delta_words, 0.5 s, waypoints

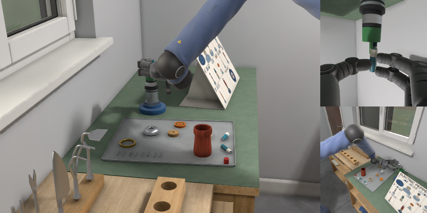R -45 442 1536, -38 8 92, -93 -2 -38, 7, tips 0 -16 158, 15 13 160, -15 13 159. Base. Camera 647, -1 37 93, 100 3 0

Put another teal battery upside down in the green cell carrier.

R left 11 down 7 away 14 tipaway 4 cw 2 tipleft 1 close 7t500505498i500496498m500496498 B500500500
